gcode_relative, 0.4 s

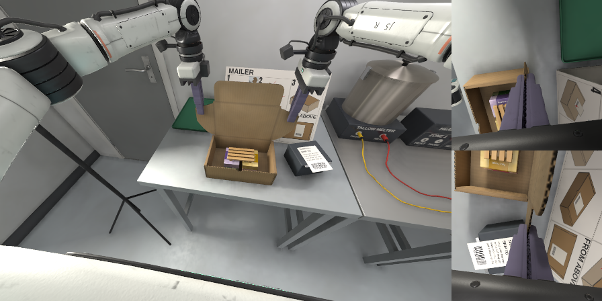R 602 -147 1055, 0 3 -100, 100 2 0, 2. L 597 170 1057, 0 -3 -100, 100 2 0, 2. Base. Head 9 49. Camera 147 12 1369, 65 10 -75, 15 -99 0

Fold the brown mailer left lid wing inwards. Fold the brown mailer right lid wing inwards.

T1 G91 G1 X-2.6 Y0.7 Z0.0 A0.0 B0.2 C-3.9 S0.0
T2 G91 G1 X-3.2 Y-0.2 Z-0.1 A0.1 B-0.4 C3.5 S0.0
